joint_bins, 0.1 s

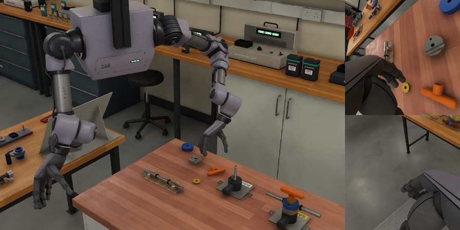R joints 12 6 115 -21 -106 128, 490 -385 1209, 69 5 -73, -42 -78 -45, 96, tips 15 -12 123, 26 105 124, 5 106 125, -16 106 122, -40 102 103. L joints -42 59 127 72 -56 -111, 238 343 1038, 43 -3 -90, 49 84 21, 75, tips 15 -2 125, 25 -91 125, 5 -92 125, -15 -92 122, -37 -91 108. Torso joints 716. Base. Camera 1637 -525 2024, -81 39 -44, 44 90 -2

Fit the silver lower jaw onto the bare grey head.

128 128 128 128 128 128 255 128 128 128 128 128 128 128 128 128 128 128 128 128 128 128 127 116 127 123 114 140 199 128 128 128 128 128 128 128 128 128 128 128 128 128 128 128 128 128 128 128
